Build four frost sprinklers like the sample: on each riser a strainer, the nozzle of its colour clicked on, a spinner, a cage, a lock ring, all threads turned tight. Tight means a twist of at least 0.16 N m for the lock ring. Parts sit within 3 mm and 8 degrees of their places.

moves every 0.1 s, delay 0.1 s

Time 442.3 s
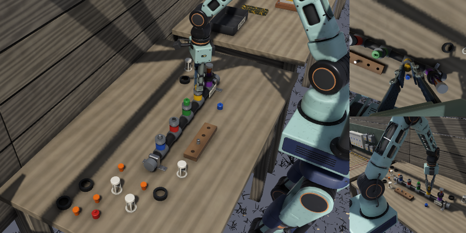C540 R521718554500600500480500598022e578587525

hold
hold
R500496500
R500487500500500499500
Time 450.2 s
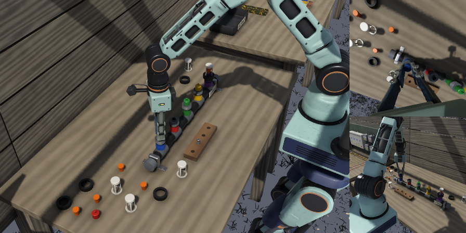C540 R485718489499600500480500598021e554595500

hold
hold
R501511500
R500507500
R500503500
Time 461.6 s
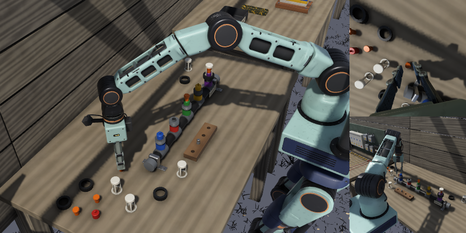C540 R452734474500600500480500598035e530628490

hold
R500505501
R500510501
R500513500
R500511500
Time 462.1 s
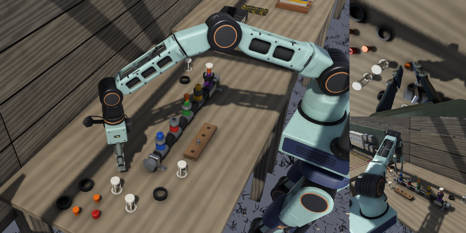C540 R452737475500600500480500598035e529629490

R500507500
R500504500
hold
hold
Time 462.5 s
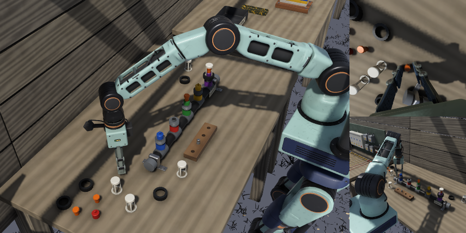C540 R452740475500600500479500598035e529631490

R500500500500500500483
hold
hold
hold
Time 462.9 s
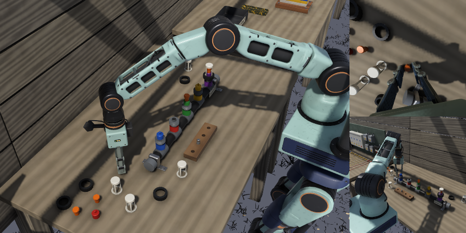C540 R452740475500600500479500598020e529631490

hold
hold
R500489501500500500497
R502478503
R509467510
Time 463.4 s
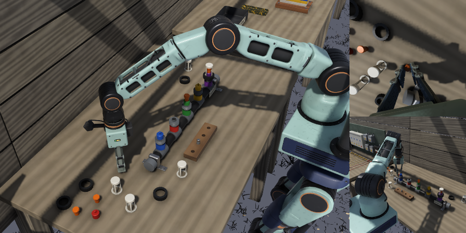C540 R452737475500600500479500598019e530628490

R516460518
R521460525
R525465531
R528471534
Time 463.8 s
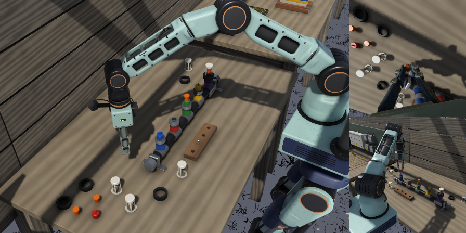C540 R460721483499600500479500598019e540611497

R529475535
R530478537
R531481538
R532483539
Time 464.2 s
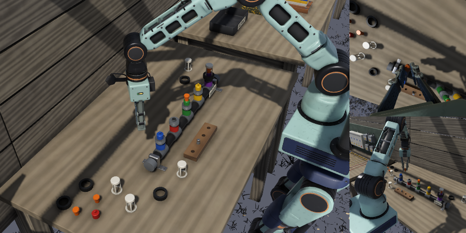C540 R473710499499600500480500598019e553597504

R532484538
R532486540
R532489540
R533491540
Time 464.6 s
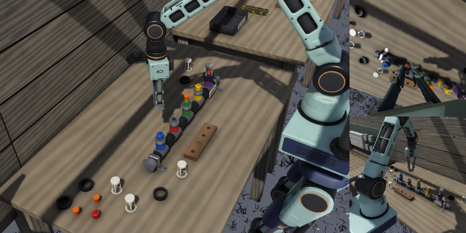C540 R488703516499600500479500598019e565589510

R534492541
R533493540
R532496540
R533499541
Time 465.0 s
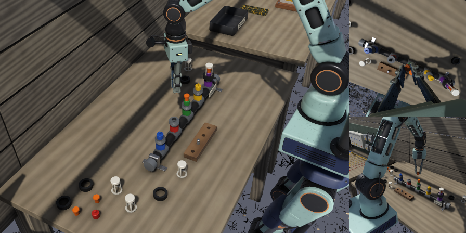C540 R503700533500600500480500598019e576584514

R533502541
R530507537
R527512532
R518515522
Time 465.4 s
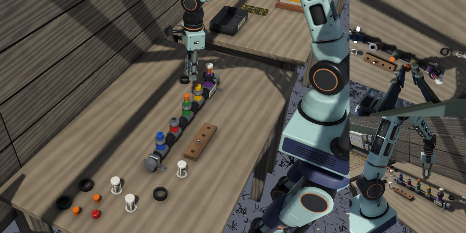C540 R517702550500600500480500598019e582582518

R509515511
R502510504
R500505501
hold
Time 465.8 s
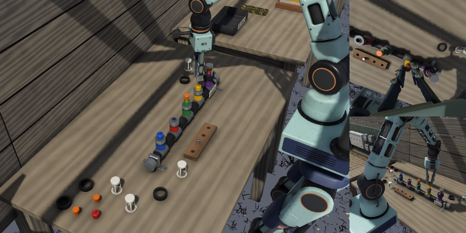C540 R521707555500600500480500598019e581584520

hold
R500500499
hold
hold
R500502500
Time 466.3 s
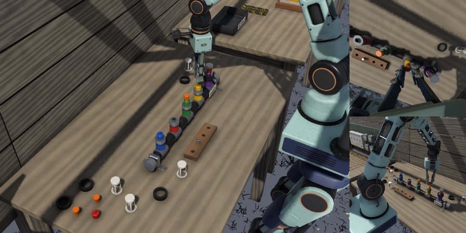C540 R521707554500600500480500598019e581584520

R500505500
R500508500e500502505
R500508500
R501507500
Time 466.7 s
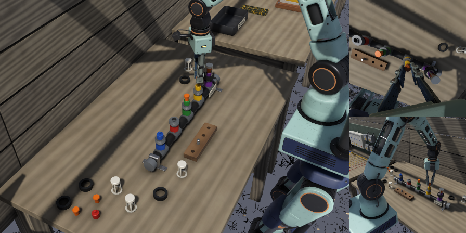C540 R521710554500600500480500598019e581585522

R500507499
R500505500
R500503500
hold
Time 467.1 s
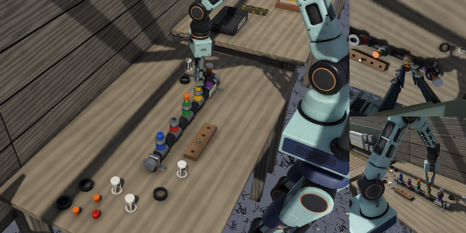C540 R521712554500600500480500598019e580585523

R500501500
hold
hold
R500501500500500500512
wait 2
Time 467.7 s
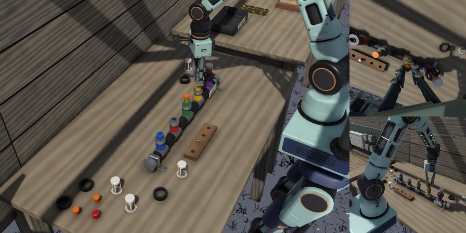C540 R521712554500600500480500598022e580585523

hold
R500494500
R500485500
R499480508500500500513
